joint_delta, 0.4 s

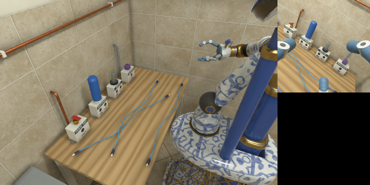R joints -6 -30 -102 119 47 95 -28, 168 -253 415, 93 37 -8, 36 -93 -6, 88, tips 0 -57 147, 43 25 147, -43 25 147. Torso joints 527. Camera 81 756 907, 35 -70 -63, -91 -42 -3

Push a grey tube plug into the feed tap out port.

R417609522506577465696468t500514498i483490486m517490486
